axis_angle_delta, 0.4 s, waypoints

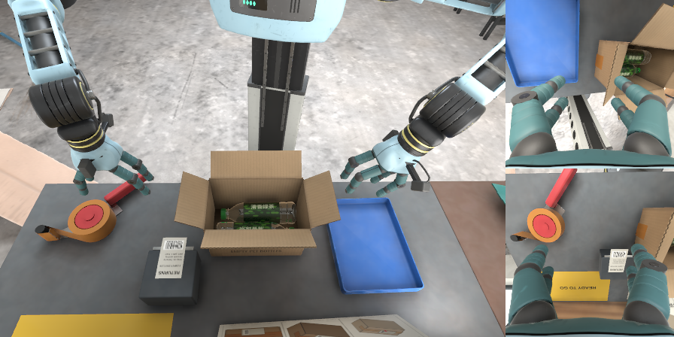R 519 -243 237, 0 0 -100, -26 96 0, 112, tips 19 -66 131, 19 66 131, -19 66 131, -19 -66 131. L 377 282 233, 9 -33 -94, 34 -87 34, 67, tips 19 42 131, 19 -42 131, -19 -42 131, -19 42 131. Base. Camera 781 127 739, -59 -15 -79, -25 97 1

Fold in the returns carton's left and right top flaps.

right position: 0.3 -0.1 -0.4; rotation: 0.26 -0.96 -0.09 0.1
left position: -0.3 1.5 -0.4; rotation: -0.18 -0.42 -0.89 6.2; gripper: 6.7; thumb: 0.0 0.0 0.0; middle: 0.0 0.0 0.0; ring: 0.0 0.0 0.0
base: 0.0 0.0 0.0
